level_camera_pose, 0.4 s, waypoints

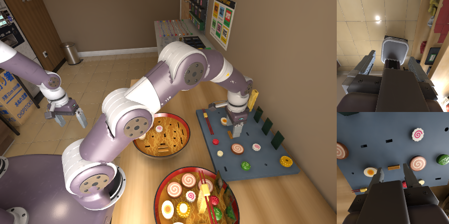R 258 527 474, 13 99 2, 10 1 -99, 56. L -440 516 513, 0 100 0, 100 0 -9, 94. Base. Camera 594, -2 67 75, 100 3 0
R565632369513599502510501401056 L390629378500600500600500491094 B500500500

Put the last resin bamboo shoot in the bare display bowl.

R565639368514599502510501400056
